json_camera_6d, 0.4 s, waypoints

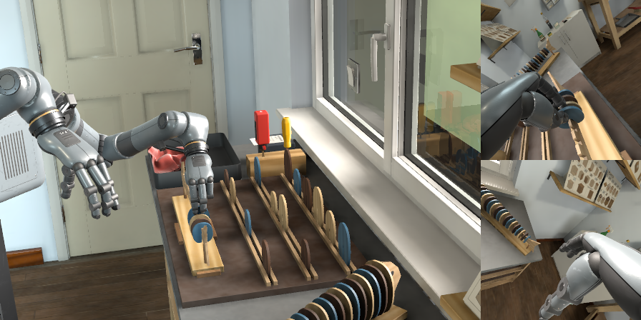R -276 70 1361, 5 94 34, 79 17 -58, 96, tips 17 -13 122, 29 106 123, 6 107 125, -18 107 121. L -111 123 1951, 7 97 23, -20 -21 96, 0, tips 16 -41 123, 24 -56 125, 6 -57 124, -14 -43 56. Base. Camera 1727, -5 -94 -34
{"right": {"position": [-0.276, 0.070, 1.361], "rotation": [0.606, -0.303, 0.735, 0.794, 0.170, -0.584], "gripper": 0.096, "thumb": [0.017, -0.013, 0.122], "index": [0.029, 0.106, 0.123], "middle": [0.006, 0.107, 0.125], "ring": [-0.018, 0.107, 0.121]}, "left": {"position": [-0.111, 0.123, 1.951], "rotation": [-0.978, 0.108, -0.178, -0.197, -0.209, 0.958], "gripper": 0.000, "thumb": [0.016, -0.041, 0.123], "index": [0.024, -0.056, 0.125], "middle": [0.006, -0.057, 0.124], "ring": [-0.014, -0.043, 0.056]}, "base": [0.000, 0.000, 0.000]}

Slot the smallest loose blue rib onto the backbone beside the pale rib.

{"right": {"position": [-0.276, 0.070, 1.361], "rotation": [0.606, -0.303, 0.735, 0.794, 0.170, -0.584], "gripper": 0.096, "thumb": [0.017, -0.013, 0.122], "index": [0.029, 0.106, 0.124], "middle": [0.006, 0.107, 0.125], "ring": [-0.018, 0.107, 0.121]}, "left": {"position": [-0.110, 0.125, 1.952], "rotation": [-0.978, 0.108, -0.178, -0.197, -0.209, 0.958], "gripper": 0.000, "thumb": [0.018, -0.051, 0.120], "index": [0.024, -0.050, 0.123], "middle": [0.006, -0.052, 0.122], "ring": [-0.013, -0.043, 0.056]}, "base": [0.000, 0.000, 0.000]}
